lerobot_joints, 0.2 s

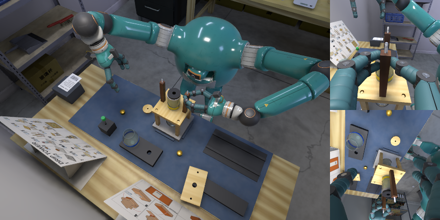R joints 147 77 -78 75 127 -114 -149, 490 -247 342, -6 25 -97, -97 -23 0, 100, tips 0 -59 145, 12 58 147, -12 58 147. L joints 154 81 -123 112 28 47 165, 450 25 289, -12 -98 -15, -99 12 0, 11, tips 0 15 145, 12 -13 147, -12 -14 146. Torso joints 358. Base. Camera 913 129 943, -48 -22 -85, -37 93 -3
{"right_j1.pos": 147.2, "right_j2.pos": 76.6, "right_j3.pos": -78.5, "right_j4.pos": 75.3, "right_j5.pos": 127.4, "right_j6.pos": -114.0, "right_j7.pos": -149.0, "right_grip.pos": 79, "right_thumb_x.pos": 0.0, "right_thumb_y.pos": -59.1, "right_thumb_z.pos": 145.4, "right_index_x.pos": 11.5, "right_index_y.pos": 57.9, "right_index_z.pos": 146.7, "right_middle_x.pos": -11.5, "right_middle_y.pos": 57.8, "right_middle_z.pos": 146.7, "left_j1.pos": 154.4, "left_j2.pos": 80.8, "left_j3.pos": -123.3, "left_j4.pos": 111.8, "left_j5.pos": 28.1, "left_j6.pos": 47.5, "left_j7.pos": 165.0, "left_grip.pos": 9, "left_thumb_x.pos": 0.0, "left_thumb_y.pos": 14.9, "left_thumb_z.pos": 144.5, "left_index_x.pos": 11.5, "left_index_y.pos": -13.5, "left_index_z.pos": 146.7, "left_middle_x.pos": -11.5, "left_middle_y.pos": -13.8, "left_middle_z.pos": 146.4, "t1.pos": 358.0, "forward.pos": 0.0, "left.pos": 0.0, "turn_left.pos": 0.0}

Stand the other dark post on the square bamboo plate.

{"right_j1.pos": 147.2, "right_j2.pos": 76.6, "right_j3.pos": -78.5, "right_j4.pos": 75.3, "right_j5.pos": 127.4, "right_j6.pos": -114.0, "right_j7.pos": -149.0, "right_grip.pos": 79, "right_thumb_x.pos": 0.0, "right_thumb_y.pos": -59.2, "right_thumb_z.pos": 145.1, "right_index_x.pos": 11.5, "right_index_y.pos": 58.3, "right_index_z.pos": 146.6, "right_middle_x.pos": -11.5, "right_middle_y.pos": 58.2, "right_middle_z.pos": 146.6, "left_j1.pos": 154.4, "left_j2.pos": 80.7, "left_j3.pos": -123.4, "left_j4.pos": 111.8, "left_j5.pos": 28.0, "left_j6.pos": 47.4, "left_j7.pos": 165.1, "left_grip.pos": 9, "left_thumb_x.pos": 0.0, "left_thumb_y.pos": 16.4, "left_thumb_z.pos": 144.5, "left_index_x.pos": 11.5, "left_index_y.pos": -15.0, "left_index_z.pos": 146.7, "left_middle_x.pos": -11.5, "left_middle_y.pos": -15.3, "left_middle_z.pos": 146.4, "t1.pos": 357.9, "forward.pos": -0.1, "left.pos": 0.2, "turn_left.pos": 0.0}
